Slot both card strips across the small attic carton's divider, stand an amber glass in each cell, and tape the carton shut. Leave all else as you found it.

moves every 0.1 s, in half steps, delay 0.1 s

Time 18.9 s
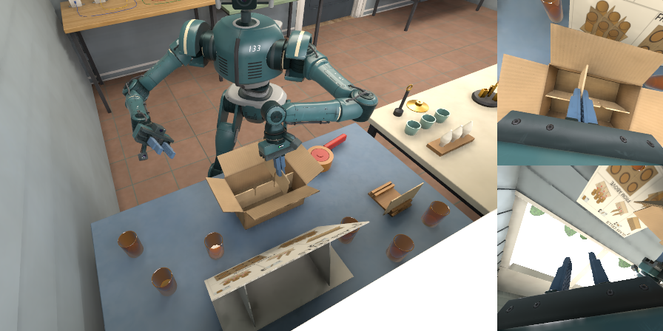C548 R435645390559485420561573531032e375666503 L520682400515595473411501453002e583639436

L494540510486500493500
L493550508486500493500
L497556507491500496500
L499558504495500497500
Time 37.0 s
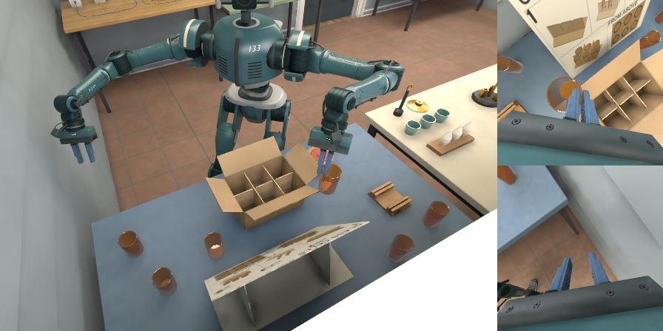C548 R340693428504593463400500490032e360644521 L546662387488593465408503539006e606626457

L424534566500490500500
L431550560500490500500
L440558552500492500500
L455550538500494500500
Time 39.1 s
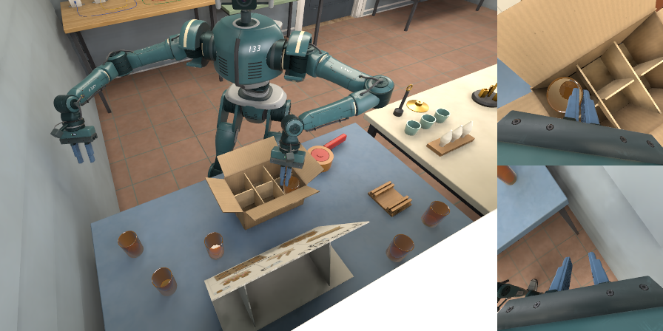C548 R340693428504593463400500490032e360644521 L524701404492593463405504531006e598634447

L498514500
hold
hold
hold
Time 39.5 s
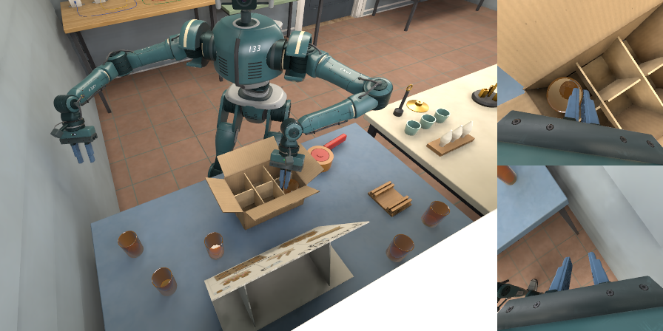C548 R340693428504593463400500490032e360644521 L524704404492593463405504531006e598635447

L502500500500500502510
L502500500500500502505
hold
hold
L500488500
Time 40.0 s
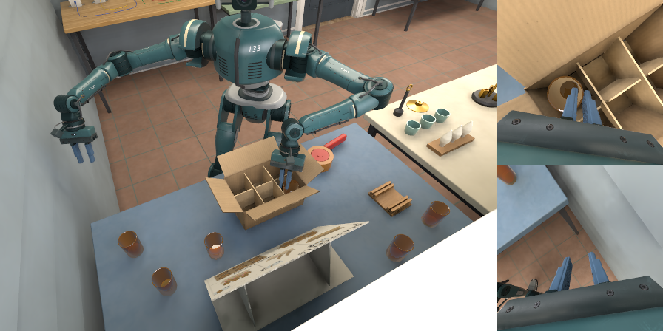C548 R340693428504593463400500490032e360644521 L524704404491593463405503531011e598635447

R502500500500502502500 L500468500
R502498500 L505446497500498498500
L511436494
L530434479500494500500
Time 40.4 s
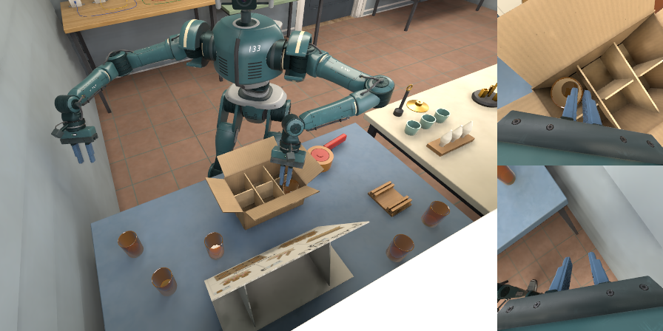C548 R341693428503593463400500491032e360644521 L525698404492592463405504530011e599634448

L557442459500488500500
L576448445498484500521
L583452439498484502500e528484535
L587458438498484500500
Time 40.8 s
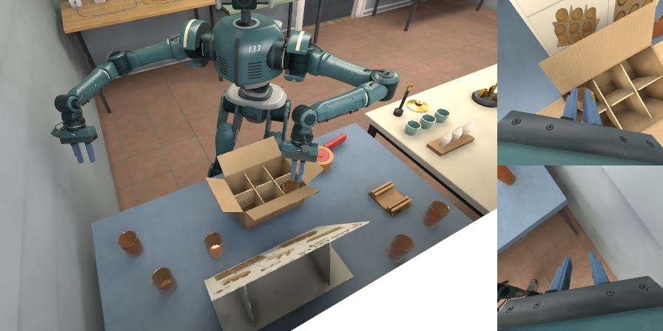C548 R341693428503593463400500491032e360644521 L535685396494592462403503523012e604631453

L588466436498482500500
L592476435498482500500
L594484435496484501500
R500500500 L592494435496484501500
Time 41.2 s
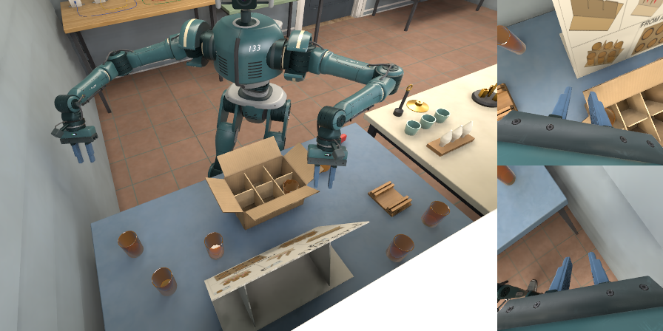C548 R340693428503593463400500491032e360644521 L554677383498592460401502511032e607629458

L592502433498482500500
L592510433498482500500
L590518433496484501500
L588530436496484501500
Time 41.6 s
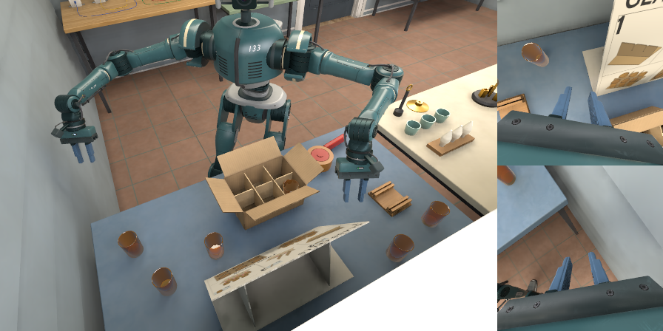C548 R340693428503593463400500491032e360644521 L574677369502591459400502499032e607630458

Re500500498 L586540436498482500500e478502472
L581548439498482500500
L576548443496484501500
L566548453496486501500
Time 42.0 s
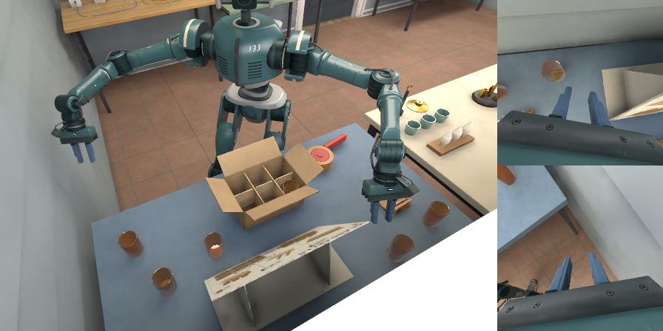C548 R340693428503593463400500491032e360644521 L592685355506591458401500486032e603631452

L549538463498490500500
L529524475498494498500
hold
L502502498
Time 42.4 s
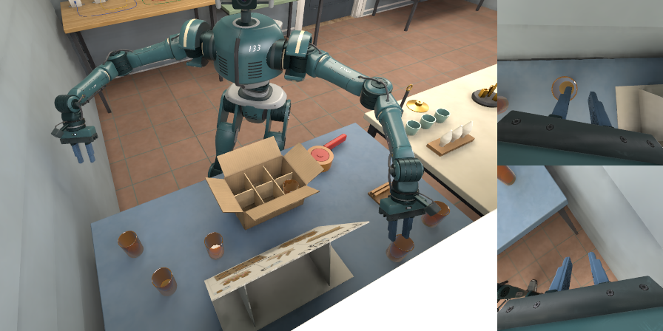C548 R341693428503593463400500491032e360644521 L604692347509590457402500478032e596634445

L500500500500500500500
hold
hold
L502516500500500500489
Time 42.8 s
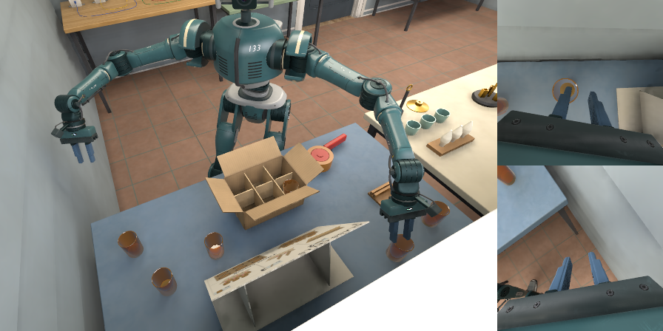C548 R340693428503593463400500491032e360644521 L604693347510590457402500478032e596635445

L506534499
L506546499
L504546499
L500542500
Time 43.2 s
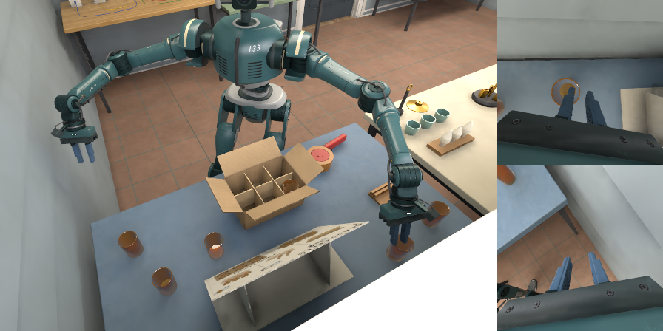C548 R341693428503593463400500491032e360644521 L605698347510590457402500478021e595637444

L500534500502500500479
L500522500
hold
L500504500
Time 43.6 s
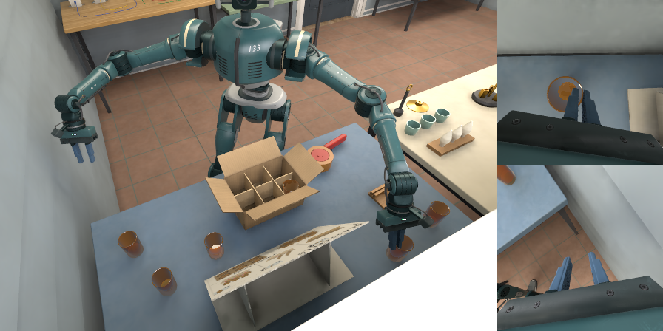C548 R340693428503593463400500491032e360644521 L605705347510590458402500478007e593640443

L498506500
hold
hold
hold
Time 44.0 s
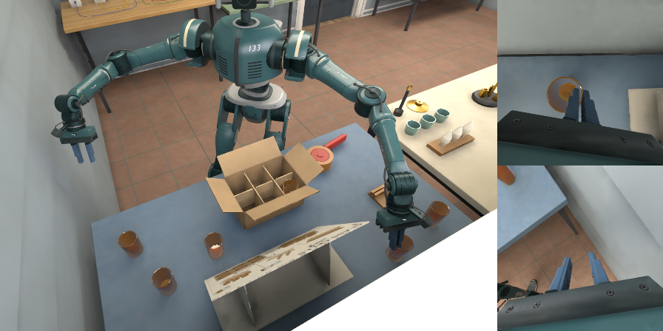C548 R340693428503593463400500491032e360644521 L605705347510590457402501478006e592640443

L498502500
L495482503
L485458505500502502500
L470430513498506500500
L454416522500510498500
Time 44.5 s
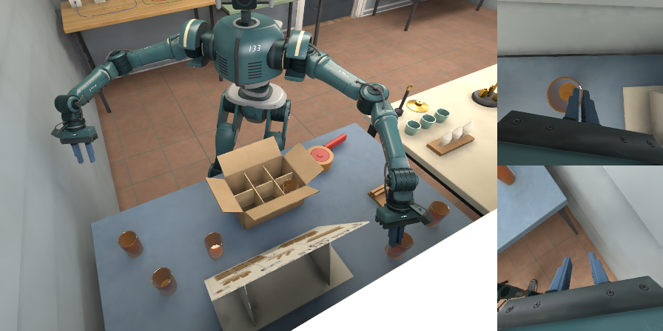C548 R341693428503593463400500491032e360644521 L603700348509590458402500479006e594638444

L447410528500512498500
L442410527500512500500
L442410527500512500500
L440410527500512500500
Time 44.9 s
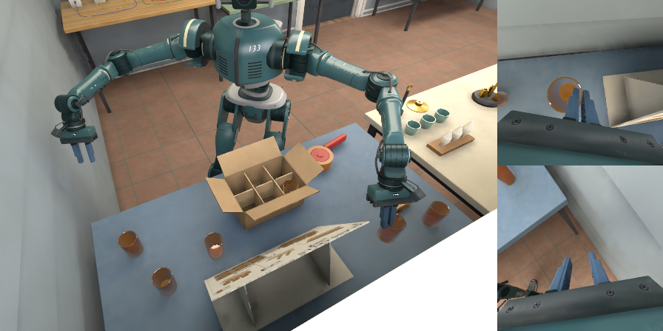C548 R341693428503593463400500491032e360644521 L591682353506590456401501487006e601631450

L437412530500512498500e509474512
L433418533500514498500e503470505
L424430535500514500500e501476504
L415446541502514500500
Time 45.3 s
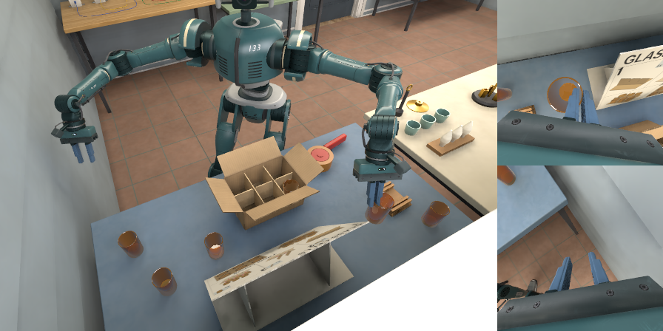C548 R341693428503593463400500491032e360643521 L578664360503590456400502497006e603626453

L407462545502514500500
L403478545500512500500
L401490546500512500500
L400500548500512500500
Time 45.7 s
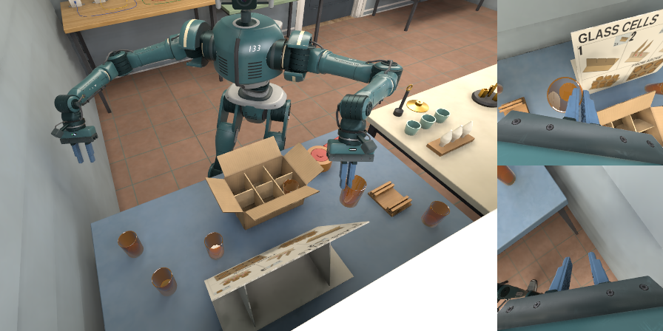C548 R341693428503593463400500491032e360644521 L558657369499590456400502506006e603624452

L400508548500514500500
L402514548500514500500
L404522547502512500500e474492475
L405532545502512498500e469492472
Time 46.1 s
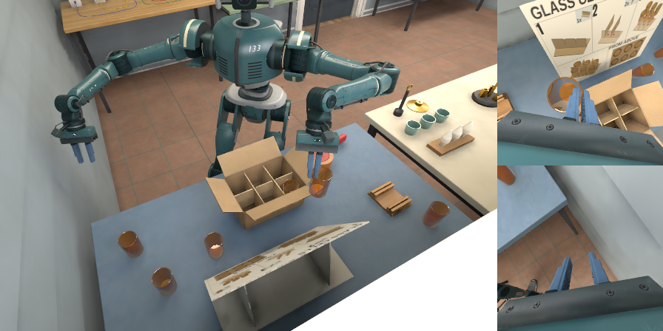C548 R341693428503593463400500491032e360644521 L537659380495590456401502516006e599623449

L407540545500514498500
L411548544500514500500
L417550541500512502500
L423548539500510500500
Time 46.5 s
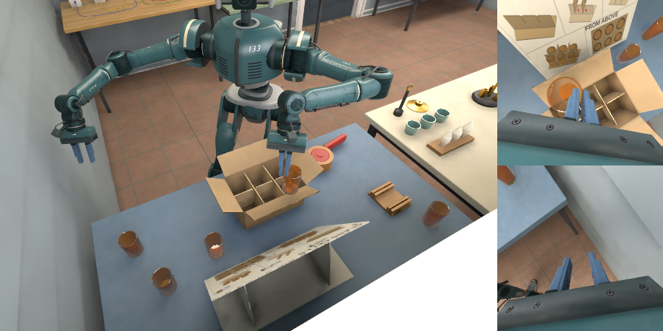C548 R341693428503593463400500491032e360644521 L518668389492590457403503525006e592623443

L437538530500510500500
L456526522
L478514513500504500500
hold
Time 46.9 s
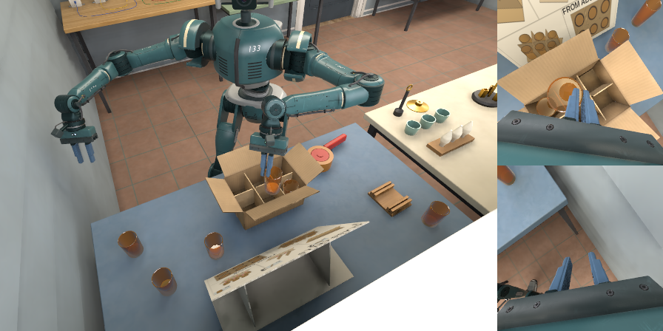C548 R340693428503593463400500491032e360644521 L506676395490590458405503530006e584625437

L500500500
hold
L502502500
L504516499500498500500
L506532501e500506500
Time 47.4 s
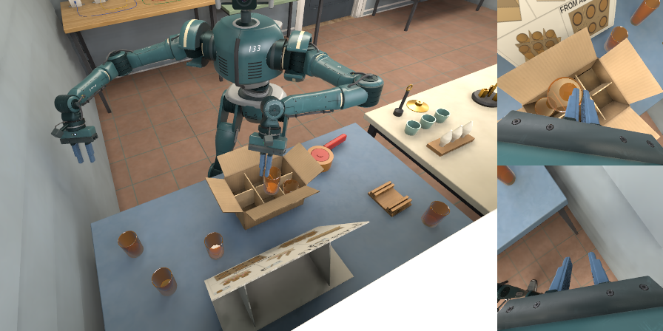C548 R340693428503593463400500491032e360644521 L506676395490590457405503530006e584625437

L504544501
L502548500
L500560500
L498568500
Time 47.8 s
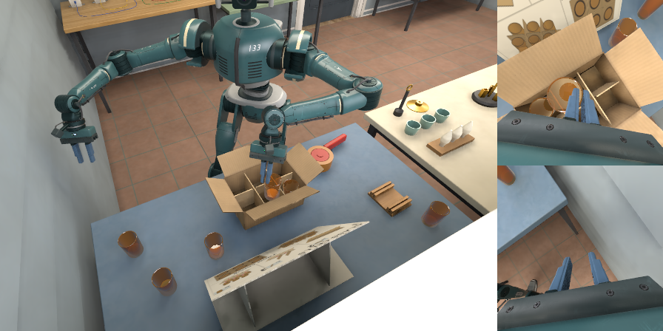C548 R340693428503593463400500491032e360643521 L507686395490590457405504530006e584628437

L498562502
L500546500
L500534500
L500530502
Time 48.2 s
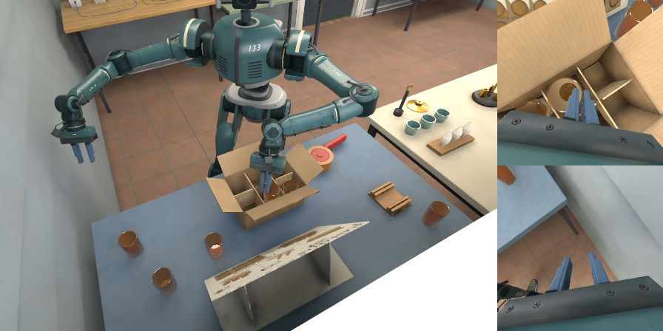C548 R341693428503593463400500491032e360643521 L507698395490590457405503530006e583634436

L500526500
L500522500e498506498
L500514500e498502498
Le500500500
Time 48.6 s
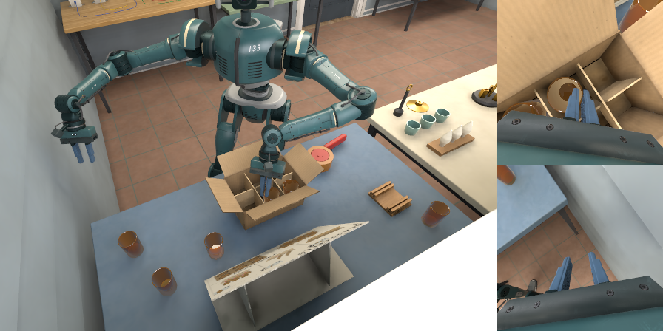C548 R341693428503593463400500491032e360644521 L507703395490590457405504530006e583636436

hold
hold
L500504500500500500510
L500504500500500500505
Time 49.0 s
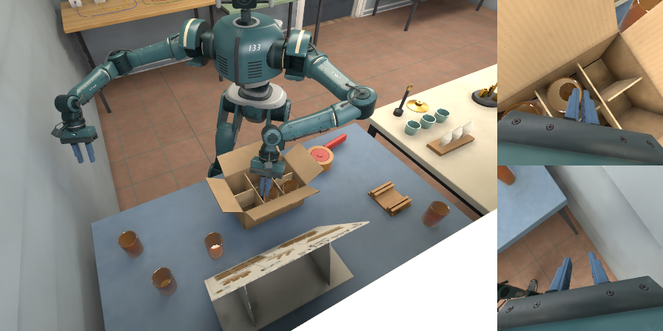C548 R340693428503593463400500491032e360643521 L507703395490590457405504530006e582636436

hold
hold
L500494500
L500476500
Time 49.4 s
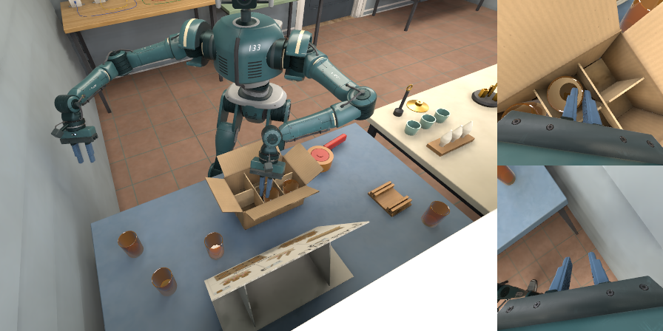C548 R341693428503593463400500491032e360643521 L507704395490590457405504530011e582636436

R500500500502498498500 L504456499
L512442497500498500500
L526438496500494500500
Re500502500 L559448491500490502500e546474531
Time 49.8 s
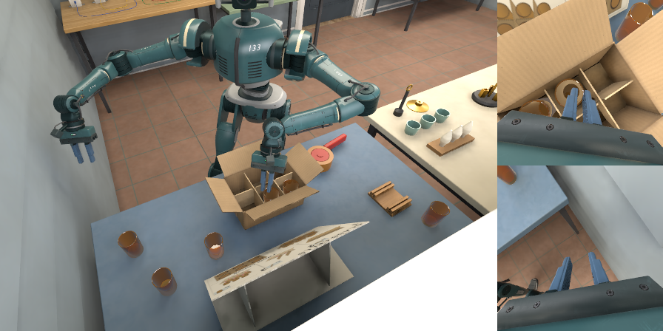C548 R341693428504593463400501490032e360643520 L508694395490590457404504529011e584633437

L591462486502486502521e561480546
L610470486502482500500e572490558
L612472486502482500500e564496560
L611472484502482500500e561496563
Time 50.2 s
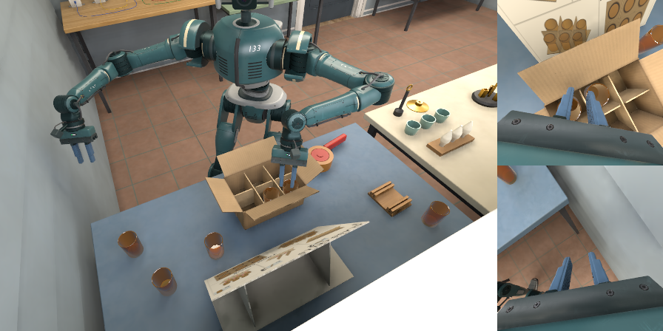C548 R341693428504593463400501490032e360644520 L527686393494590457402502518029e596629445

L614476486502480500500
L614482486502480500500
L614486486502482500500
L614492486502482500500
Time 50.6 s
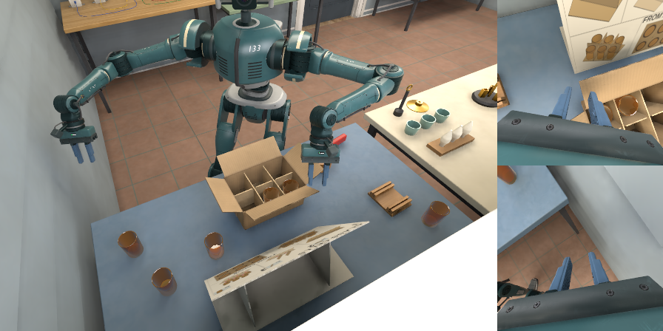C548 R341693428504593463400501490032e360644520 L551681389500591458400502505032e608630459

L615496485502480502500
L615498485502480502500
L614500486500482500500
L614500486500482500500
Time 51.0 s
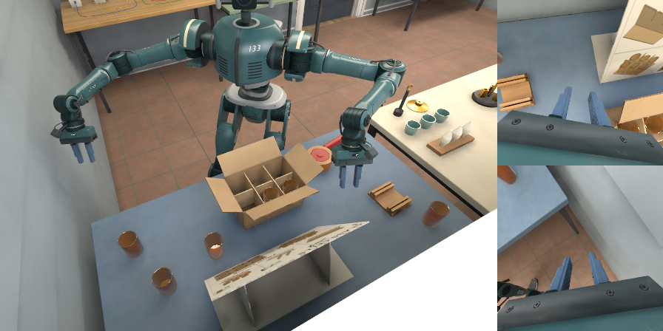C548 R341693428504593463400501490032e360644520 L575681386504591460400500491032e614631469

L614502488502482500500
L614506488502482500500
L614512486502482500500
L612518486502480502500
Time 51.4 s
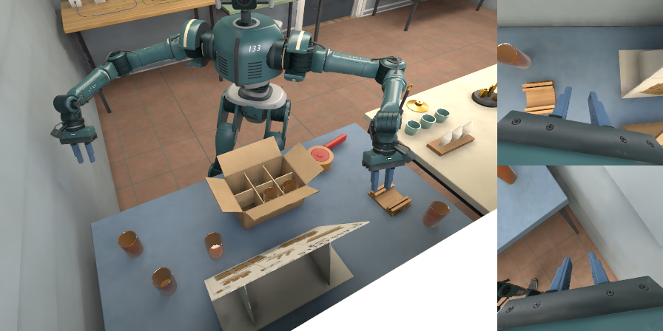C548 R341693428504593463400501490032e360644520 L600682383509592461402500478032e617632475

L612524486502480500500
L610528486500482500500
L608532487500482500500
L604532488500482500500
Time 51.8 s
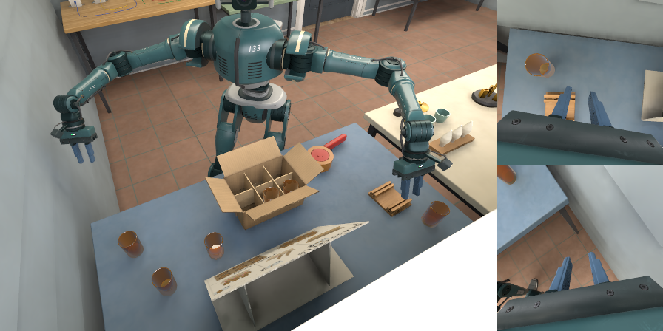C548 R341693428504593463400501490032e360644520 L624687380513592464407500464032e617632475

L598532489502484500500
L578526491502486500500
L556518492500490500500e488498472
Re498496500 L528508496e492494483
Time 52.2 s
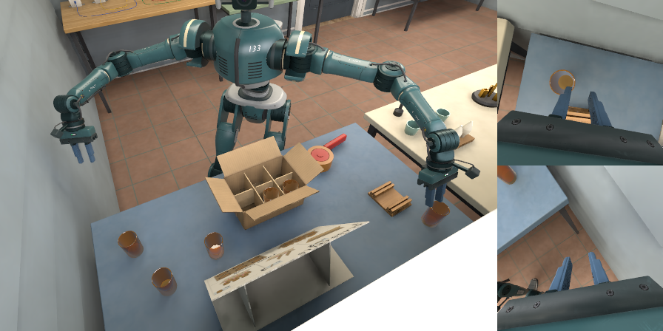C548 R341693428504593463400501490032e360644520 L643693378517593467411500454032e614633469

L510502498
hold
hold
L503516495500500500489
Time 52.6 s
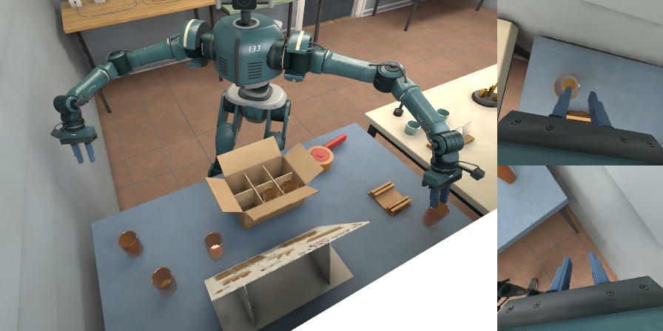C548 R341693428504593463400501490032e360643520 L645693378517593467412500453032e613632467

L507532492
L507544492502500500500
L505546495
L502542498
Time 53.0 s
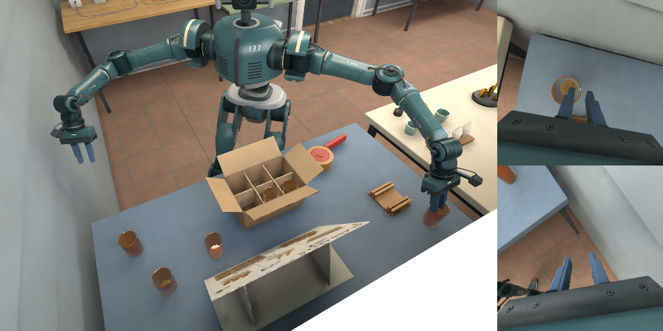C548 R341693428504593463400501490032e360643520 L646700377518593467412500453021e611633464

L500536500500500500479
L500522500
L500510500
hold
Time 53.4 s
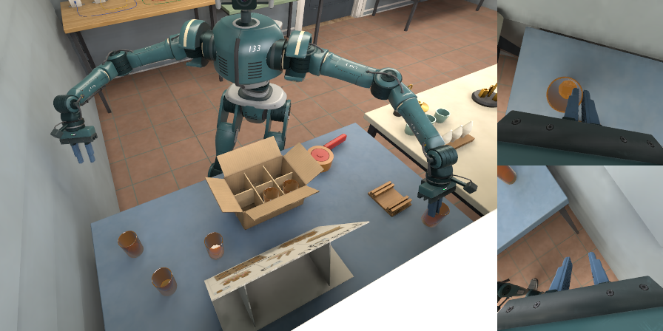C548 R340693428504593463400501490032e360643520 L647706376518593467412500453007e610635461

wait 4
L498500500
L492482502
L483458506
L464432512
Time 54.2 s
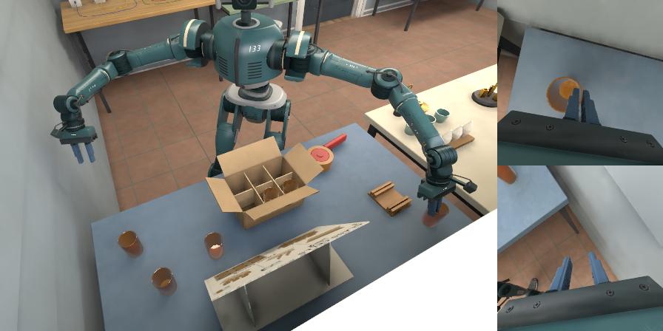C548 R341693428504593463400501490032e360643520 L646705377518593468412500453006e610635462

L445420518500500498500
L433416521
L431416521
L429416522
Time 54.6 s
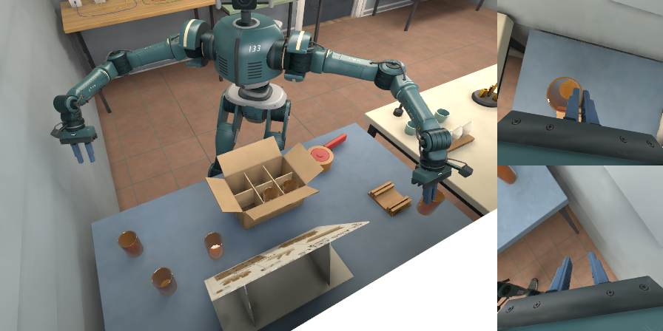C548 R341693428504593463400501490032e360643520 L635690380518593467412501453006e615632472

L429418523
L427418524
L425420524500498498500
L420428526
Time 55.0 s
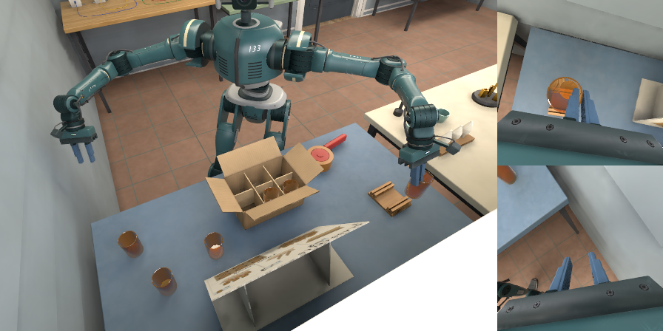C548 R341693428504593463400501490032e360643520 L620673385518593467412500453006e617632477

L414438527502500500500
L406454529
L398468530
L395482533
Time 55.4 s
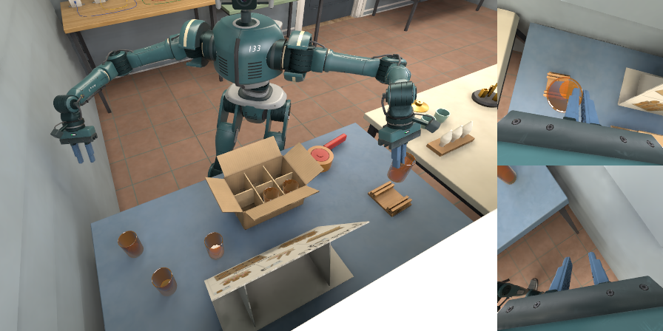C548 R341693428504593463400501490032e360643520 L602660391519593468412502453006e617631475

L393494533
L393500533
L391502534502500500500e480482465
L391504536
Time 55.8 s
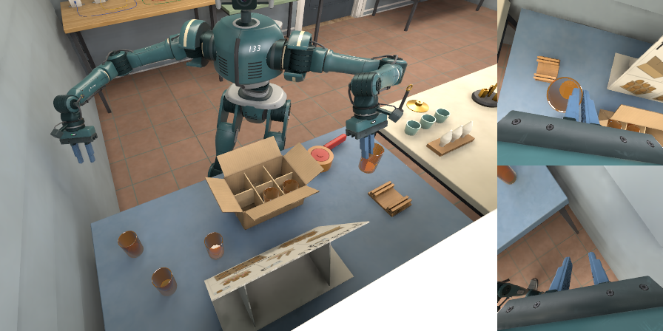C548 R341693428504593463400501490032e360643520 L580657398519593468412502453006e615629471

L393504533
L395516533
L397522533500502500500
L399528532
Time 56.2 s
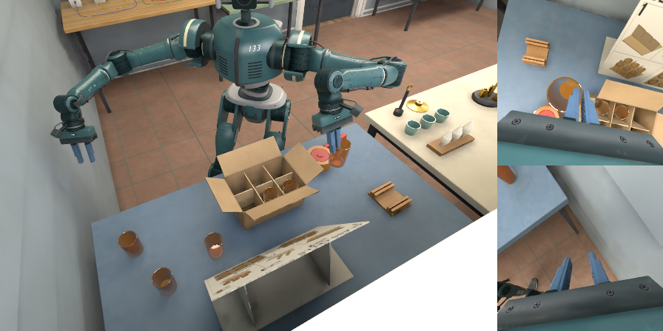C548 R341693428504593463400501490032e360643520 L558659405520593468412503453006e609625460

L400534532
L400542532e437490436
L402544531e431490437
L406544531e426492440
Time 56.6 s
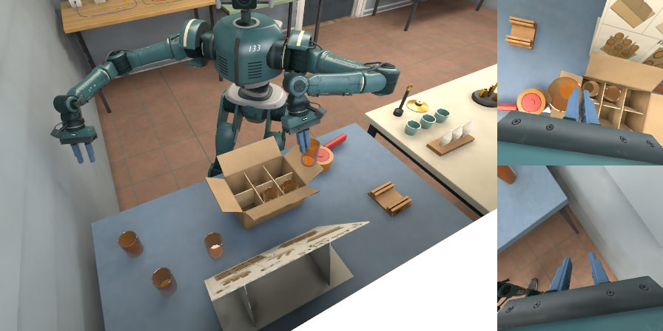C548 R341693428504593463400501490032e360643520 L536666412520593468412503453006e598623447

L412542529502500500500
L429532523
L450522517
L475510509
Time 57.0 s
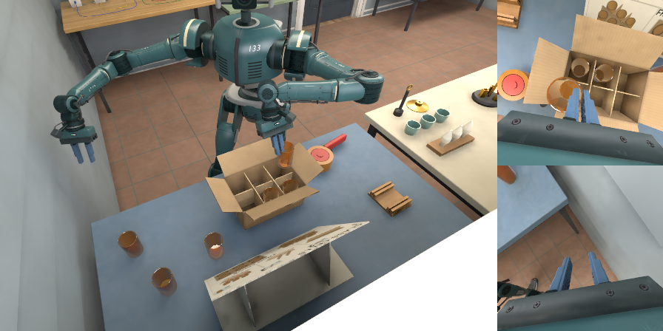C548 R340693428504593463400501490032e360643520 L518675418521593469412504453006e582623436

L493504504
hold
hold
L504514501500502500500
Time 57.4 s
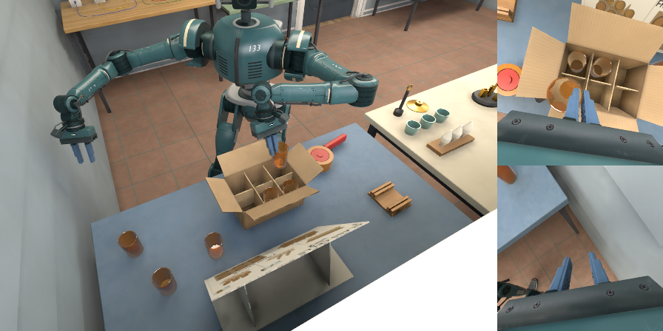C548 R341693428504593463400501490032e360643520 L515676419520593469412504453006e579623434

L506532501498504500500
L506544501
L502550502
L500560500
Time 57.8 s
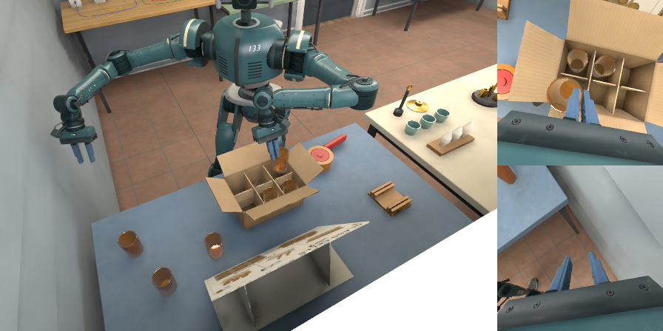C548 R341693428504593463400501490032e360643520 L516683419520593468411503455006e580626434

L500570500
L500562500
L500546502
L500534500
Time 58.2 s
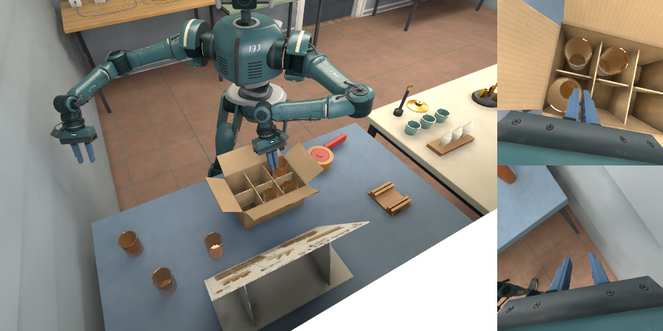C548 R341693428504593463400501490032e360643520 L516697419520593468411503455006e579633434

L500530500e491508498
L498528500
L498524500
L500514502
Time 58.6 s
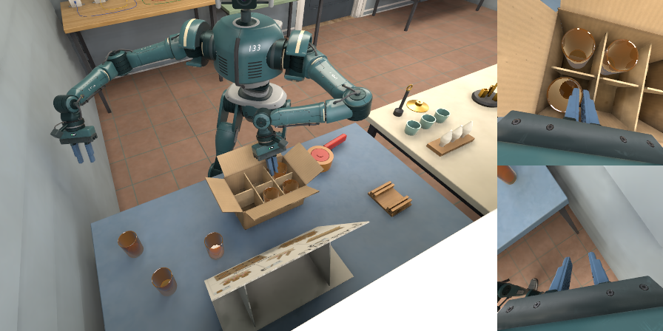C548 R340693428504593463400501490032e360643520 L516703419520593468411503454006e578635433

hold
R500500500
hold
L500504502502500500510
L500504502502500500505
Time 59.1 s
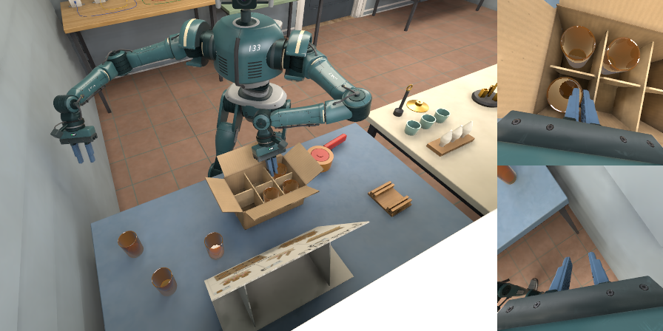C548 R340693428504593463400501490032e360643520 L516704419520592467411503455006e578636433

hold
L500500500
L502496500
R500498500498500502500 L502478500
